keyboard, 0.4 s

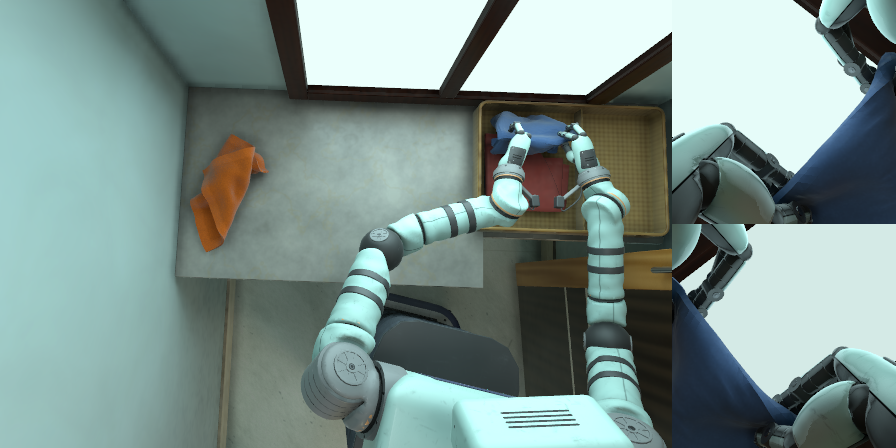R 535 1111 334, -10 77 63, -16 -64 75, 4, tips 14 28 104, 19 43 106, 3 46 104. L 421 1112 338, 13 76 63, -20 64 -74, 3, tips 12 -27 104, 18 -42 106, 2 -44 104. Base. Camera 1989, 0 99 11, 100 0 0

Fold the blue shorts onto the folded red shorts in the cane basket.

R> a1 s7 x4 L> a1 s7 x3
